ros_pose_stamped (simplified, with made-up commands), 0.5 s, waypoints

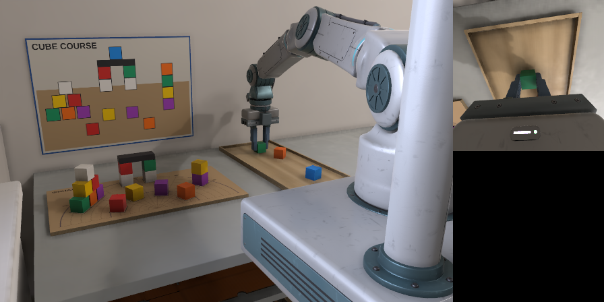R 749 -153 30, 1 0 -100, -4 -100 0, 29. Base. Camera -318 469 382, 87 -41 -29, -43 -90 -1
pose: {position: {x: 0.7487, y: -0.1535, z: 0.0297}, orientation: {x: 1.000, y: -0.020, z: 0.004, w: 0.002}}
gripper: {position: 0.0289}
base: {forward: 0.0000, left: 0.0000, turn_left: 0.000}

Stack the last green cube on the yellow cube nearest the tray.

pose: {position: {x: 0.7013, y: -0.0777, z: 0.0644}, orientation: {x: 0.997, y: 0.071, z: 0.002, w: 0.000}}
gripper: {position: 0.0000}
